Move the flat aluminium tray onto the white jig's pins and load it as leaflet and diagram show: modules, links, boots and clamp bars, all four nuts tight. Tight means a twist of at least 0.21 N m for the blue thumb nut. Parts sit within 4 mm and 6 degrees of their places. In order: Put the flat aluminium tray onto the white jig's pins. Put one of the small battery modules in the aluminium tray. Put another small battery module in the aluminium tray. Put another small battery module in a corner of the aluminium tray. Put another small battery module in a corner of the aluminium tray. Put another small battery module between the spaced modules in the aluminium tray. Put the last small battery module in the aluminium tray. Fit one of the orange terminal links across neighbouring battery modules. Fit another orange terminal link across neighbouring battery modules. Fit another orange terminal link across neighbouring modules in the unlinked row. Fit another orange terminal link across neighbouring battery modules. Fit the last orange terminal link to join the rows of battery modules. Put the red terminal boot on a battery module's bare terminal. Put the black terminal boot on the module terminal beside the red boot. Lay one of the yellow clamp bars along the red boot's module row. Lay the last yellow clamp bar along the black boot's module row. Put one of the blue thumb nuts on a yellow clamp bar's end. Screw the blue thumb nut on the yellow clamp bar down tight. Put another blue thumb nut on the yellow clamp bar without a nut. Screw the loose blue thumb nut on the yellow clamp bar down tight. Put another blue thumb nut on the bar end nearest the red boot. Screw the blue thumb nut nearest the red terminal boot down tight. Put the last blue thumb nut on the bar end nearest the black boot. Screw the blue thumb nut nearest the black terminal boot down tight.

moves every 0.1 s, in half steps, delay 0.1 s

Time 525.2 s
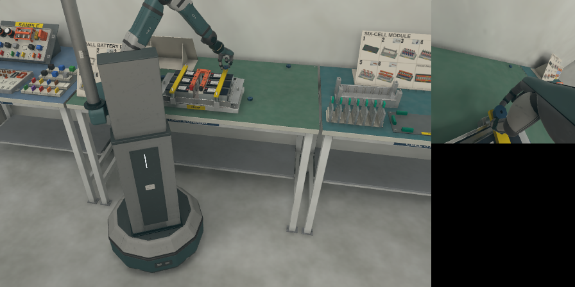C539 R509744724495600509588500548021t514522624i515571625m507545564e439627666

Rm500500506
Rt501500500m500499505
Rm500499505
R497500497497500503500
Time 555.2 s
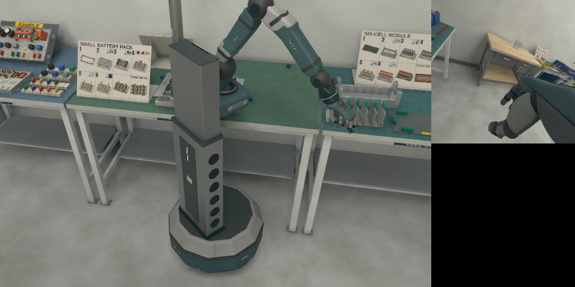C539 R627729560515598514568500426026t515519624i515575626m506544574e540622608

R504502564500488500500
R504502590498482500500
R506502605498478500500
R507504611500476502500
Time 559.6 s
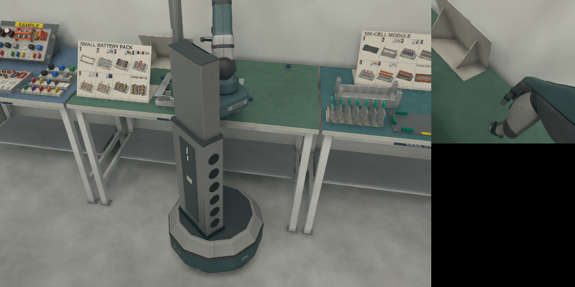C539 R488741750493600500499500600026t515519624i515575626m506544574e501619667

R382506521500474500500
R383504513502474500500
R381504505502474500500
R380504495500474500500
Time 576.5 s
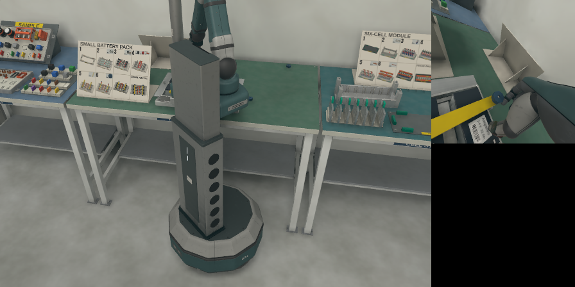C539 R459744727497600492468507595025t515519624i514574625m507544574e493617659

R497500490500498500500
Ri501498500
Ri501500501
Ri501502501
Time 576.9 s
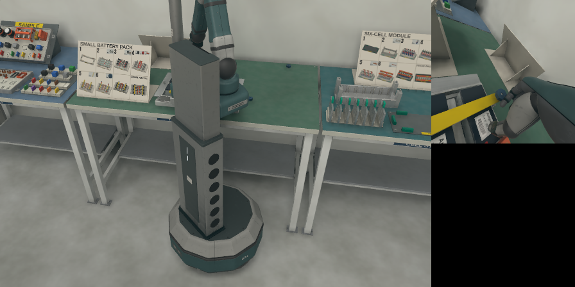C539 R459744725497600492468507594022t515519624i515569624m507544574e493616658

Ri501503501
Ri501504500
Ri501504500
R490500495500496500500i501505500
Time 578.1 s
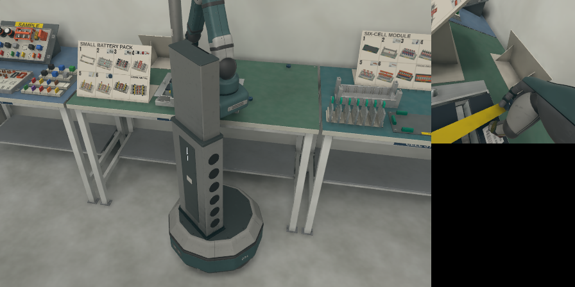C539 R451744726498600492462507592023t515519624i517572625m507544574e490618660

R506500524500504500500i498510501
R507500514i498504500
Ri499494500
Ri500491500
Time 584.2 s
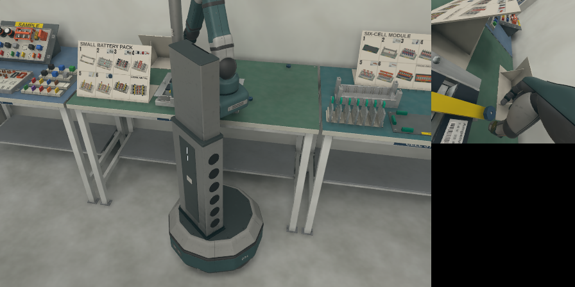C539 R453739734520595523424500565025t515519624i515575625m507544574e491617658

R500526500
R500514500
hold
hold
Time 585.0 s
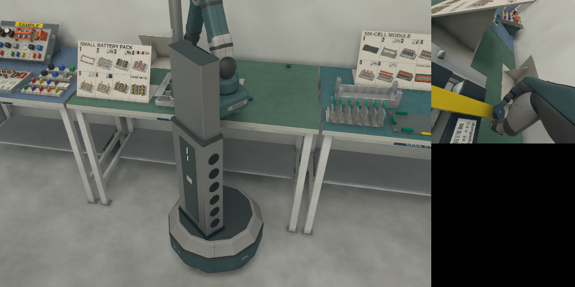C539 R453744734520595523424500565014t515526625i515568625m507544574e489619663

Rt501508498i502492498m500500499
Rt502520494i503481494m500500497
Rt503530488i505471488
Rm500500497
R500500498t504530488i505471488m500500497
Rm500500497
Rm500500497
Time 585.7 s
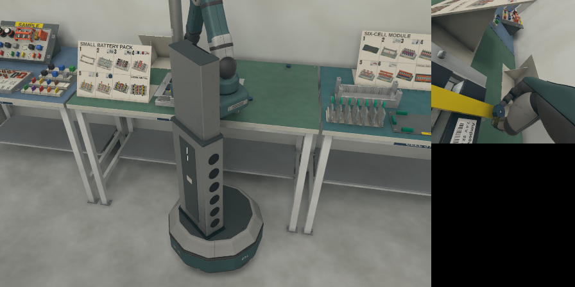C539 R453744734520595523424500565011t514528624i517566625m507544569e489619663

hold
Rt505529489i503471488m500500497
R500500500498502502500
R502500502492516507500m500500497
R504498504483530517500
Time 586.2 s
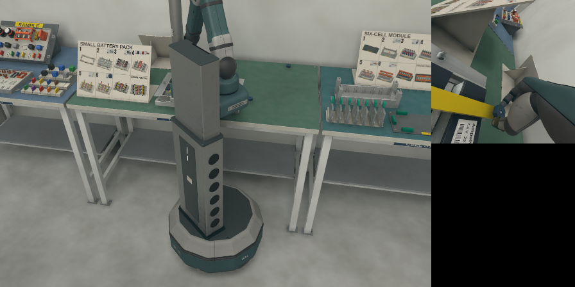C539 R452744734518596520427500569012t513528624i515566625m507544565e489619663

R504498504481538521500t507530489m500501498
R504498504483538521500
R504498504485538521500
R506498502487540523500t511531488i505473489
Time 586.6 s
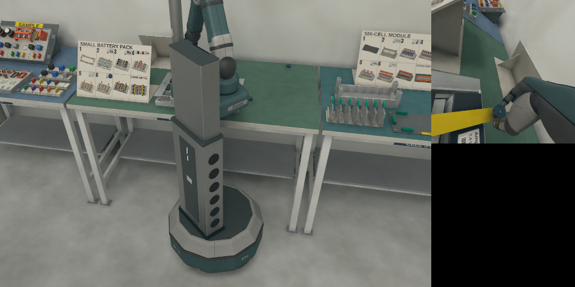C539 R453744734506600503449500586012t510528624i515565625m507545563e489619664

R506500502488540525500
R508500502491536523500
R508500502495522514500
hold
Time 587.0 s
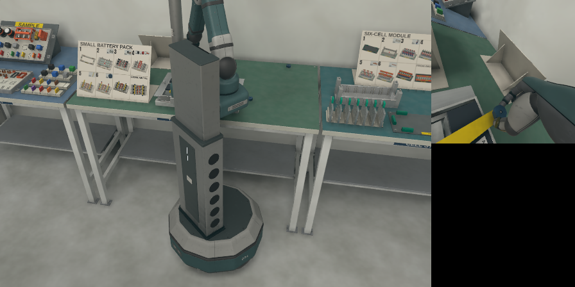C539 R453744734491600497471500596011t511529624i516565625m507545563e490619664

hold
Rt513530488
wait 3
R506500500
Rt514530488
R504500502
hold
R504500500498510506500
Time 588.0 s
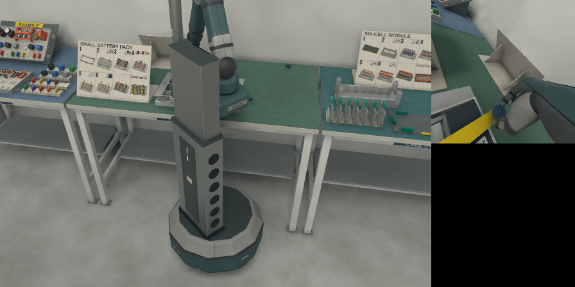C539 R453744734490599497471500596011t512529624i517565625m507545563e490619664

R506500500497522516500
R508500500497530522500
R510500501497534524500t514530488
R512502501496534526500
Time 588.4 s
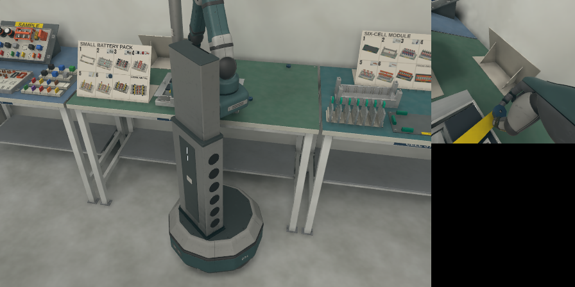C539 R453744734478598498487499599010t511529624i517565625m507545563e491619664

R512502501498534528500
R512502499500534530500t517530488
R512504499504534532500
R512504499506532534500t519530488
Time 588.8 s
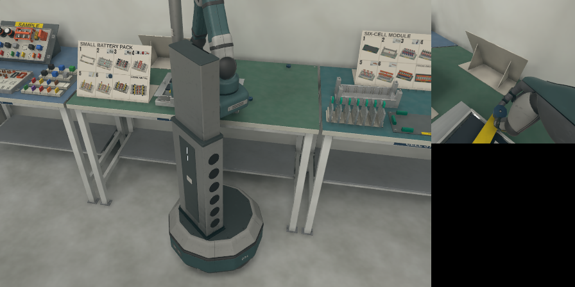C539 R453744734458591505511500599010t510530623i517565625m507545563e491620665

R514506499508532537500
R514506499508526531500
R514504501503514516500t515528488
Rt506525489i502474489
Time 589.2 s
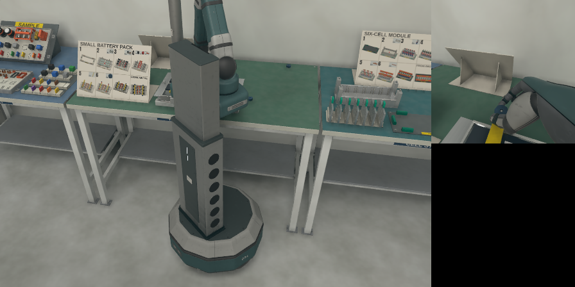C539 R452745734440578519529499596008t521531624i517565625m507545563e489622670

hold
Rt497525490
R515502491498502500500t491511496i504478491
R513500489t490509497i504480492
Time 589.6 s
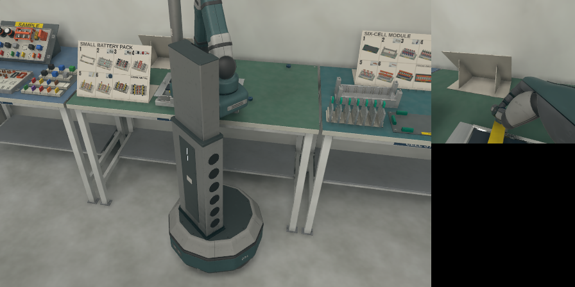C539 R452745735440577520530500595000t529544619i516560624m507545563e489623670

Rt495504499i502490497
Rt501500500i499500500
Rt500498500i499503500
Rt499496500i499504500
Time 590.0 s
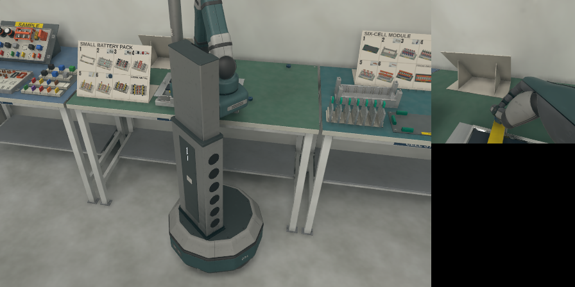C539 R453745735439577520531500595000t531543620i516562625m507545563e489623670

Rt494486502i499508499m500500502
Rt491480503i500510500m500499506
Rt489477503i500510500
Rt486476503i500504501m500500506
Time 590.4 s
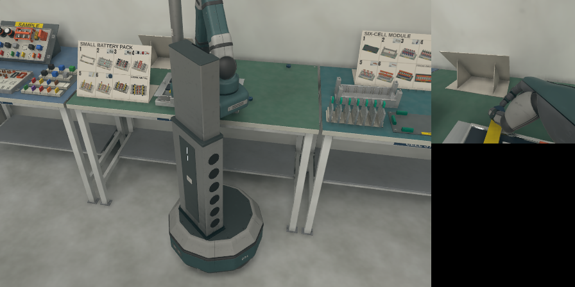C539 R454744734440577520531500595013t528530621i515573625m507544566e490622670

Rt485486501m499500506
Rt494500501
R500488500500498496500t499506501i500499500
R500470500503492490500t502507501
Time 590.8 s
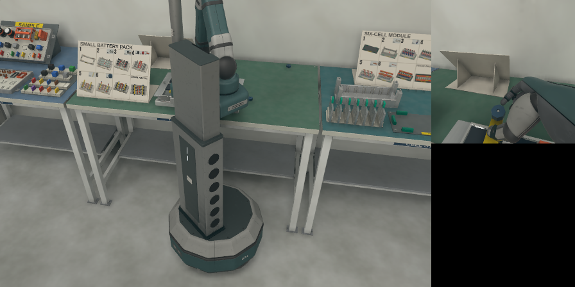C539 R454745734440578519531500595030t513514624i515575625m506544573e490622669

R498466500505484482500m500500501
R498478500506476472500
R496490502506470466500
R494494504508468464500
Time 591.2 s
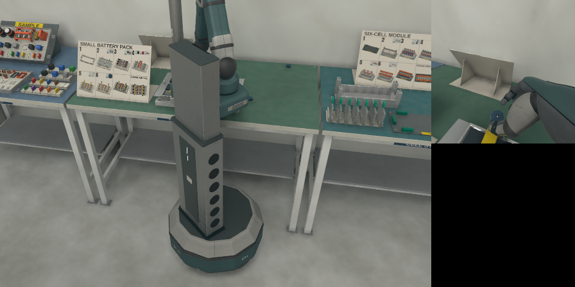C539 R454739734451586515517493598025t515519625i515575625m506543574e492618662

R494494502508466464500
R494496500508466466500
R492496500508466466500
R492496500506466466500
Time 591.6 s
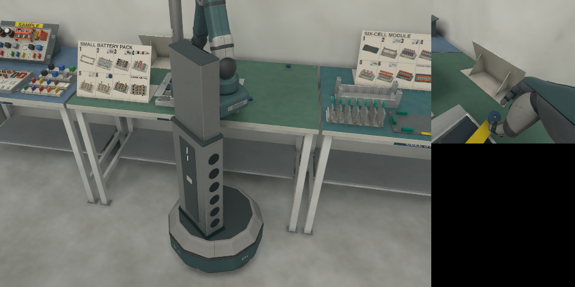C539 R454739734470595511492486599024t515519625i515575625m506543574e493617660

R494494500506464466500
R494496498508464468500
R494498498508464468500
R494498500508464468500
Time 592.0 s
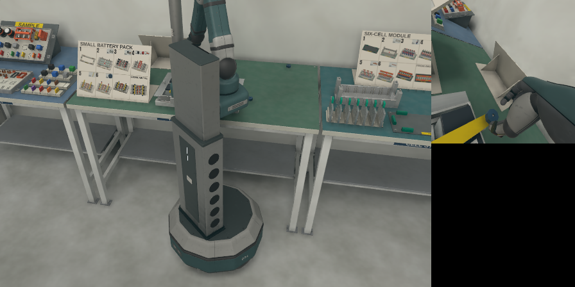C539 R453738734492599511462486592024t515519625i515575625m506543574e492617658

R494496498508464468500
R494496498508462470500
R494498498506466472500
R496500498505470476500
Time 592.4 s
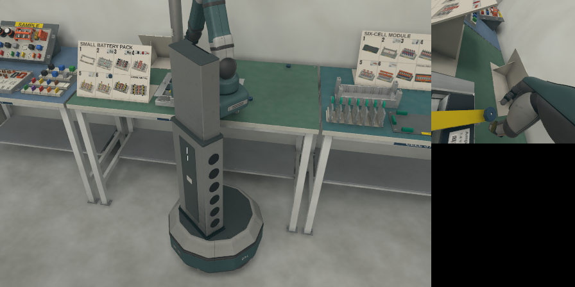C539 R453738734513597519433495574024t515519625i515575625m506543574e492617657

R496498498505480484500
R498498498502490494500
R500500500500498498500
hold
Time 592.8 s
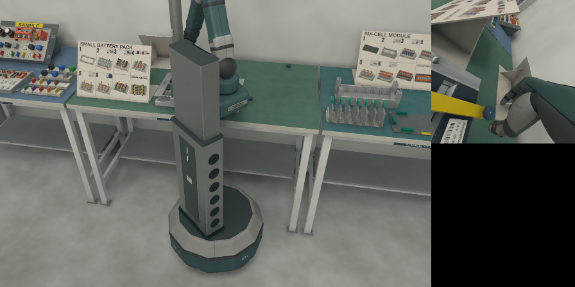C539 R453737734520595523424500565024t515519625i515575625m506543574e491617657

R500500500
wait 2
R498500498
hold
R498498498
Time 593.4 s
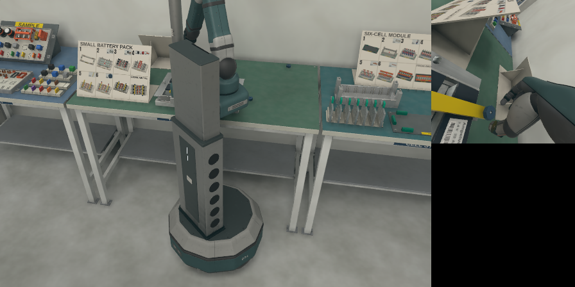C539 R453737733520595523424500565024t515519625i515575625m506543574e491617657

hold
R500500500500500500500
R500502500
R500510500494510506500
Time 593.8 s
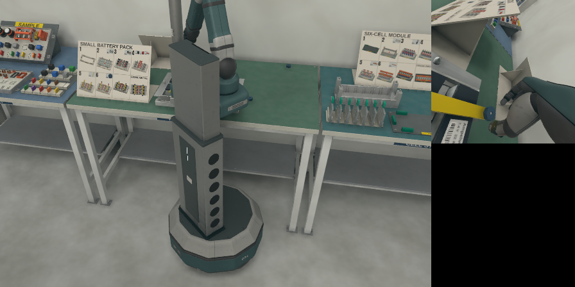C539 R452737733520595523424500565024t515519625i515575625m506543574e491617657

R502522502487522511500
R502530504489518509500
R500532502496508504500
R500520500500502502500
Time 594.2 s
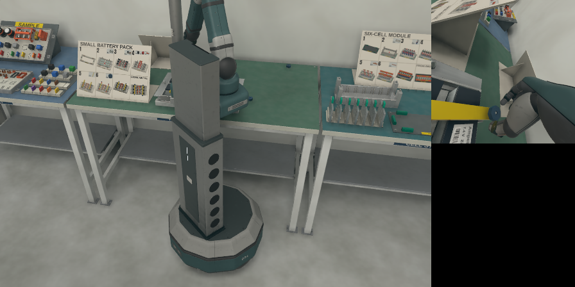C539 R453742733516598515431500573024t515519625i515575625m506543574e490618661

R500506498
hold
Rt501504500i500497500
Rt500512500i500488500
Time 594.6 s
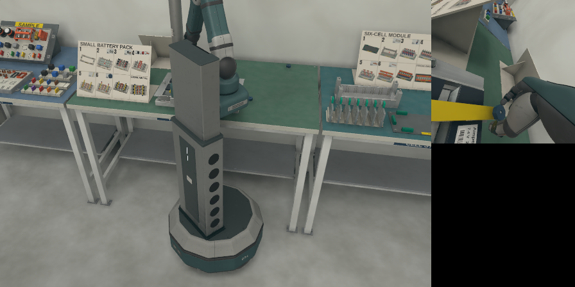C539 R452744733516598515432500573024t515519625i515575625m506543574e489619663

Rt500512500
Rt500505500i500493500
Rt501511497i501490497m500500499
Rt502522492i503479492m500500497
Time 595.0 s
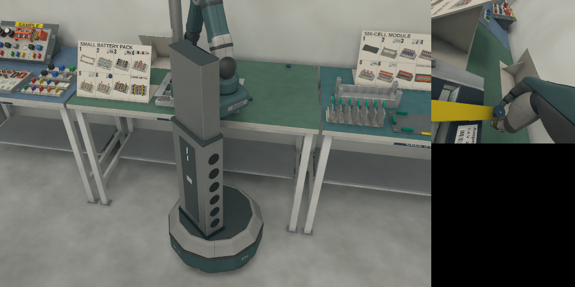C539 R452744733516598515432500573012t515528624i515566625m506544572e489619663

Rt503528489i504474489
R502500500t503529488i504473489m500500497
Rt503531488i505471488m500500497
Rm500500497
Rm500500497
hold
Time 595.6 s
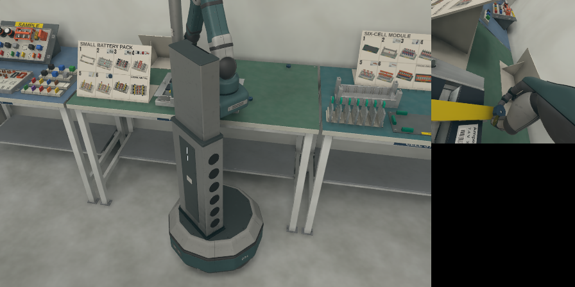C539 R453744733516598515432500574010t517529624i520565625m506544568e489619663

Ri500471488m500500497
R498500500
Rm500500497
R502500504
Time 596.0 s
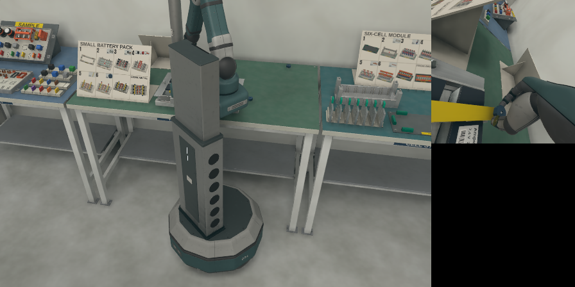C539 R452744733516598515432500573010t515529624i515565625m506544565e489619663

Rt504530488i505473489m500501498
hold
Rt503529489i505474490
R504500504498506504500
R504500506491522511500i502473489
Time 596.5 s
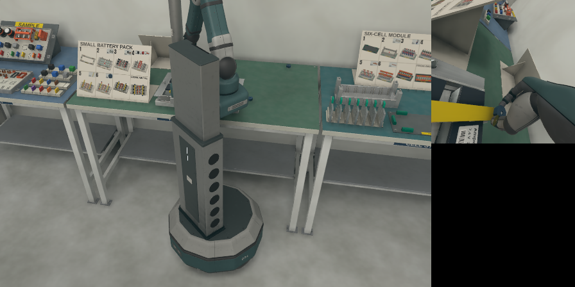C539 R452744733516598515432500573011t516529624i518565625m506545563e489619663

R504500506485534519500t502530488i498473488
R502500504485538521500
R504500504487538523500t503531488i494474488
R510498507491538523500t507530488
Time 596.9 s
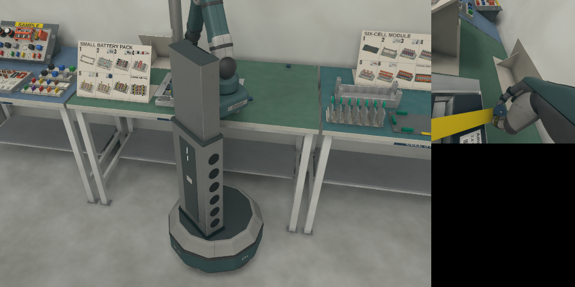C539 R452744733504600502452500588009t513530624i519563625m506545563e489619664

R514498507490538525500i501475489
R514498507492540526500t511528489i500476490
R512498507495534522500
R506498506497518512500t511528488i494475487
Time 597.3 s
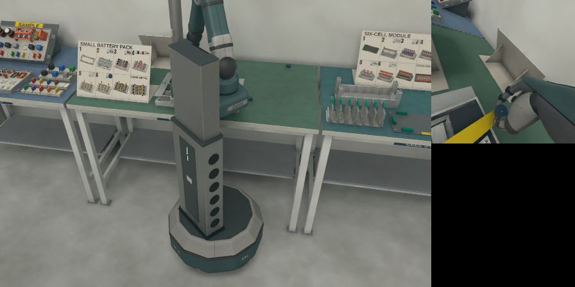C539 R453745733485599496478501598006t513531623i527561625m506545563e490619664

hold
R506498506502502502500t506527489i495476488
Rt507527490i501477490
Rt502523491i501481491
